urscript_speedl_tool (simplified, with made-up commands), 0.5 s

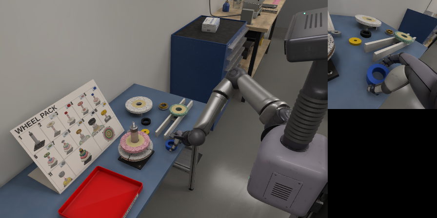R 36 789 804, -52 85 5, 9 -1 100, 56, tips 13 4 105, 20 72 105, 5 72 105, -9 36 46. Base. Camera 806, 0 59 81, 100 0 0

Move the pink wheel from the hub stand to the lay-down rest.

speedl(in_tool([0.000, 0.000, 0.000, 0.00, 0.00, 0.00]), a=5)
rq_move(34)
set_thumb([0.000, -0.006, 0.000])
set_index([0.000, 0.009, 0.000])
set_middle([0.000, 0.009, 0.000])
set_ring([0.000, -0.003, 0.014])
set_base([0.000, 0.000, 0.000])
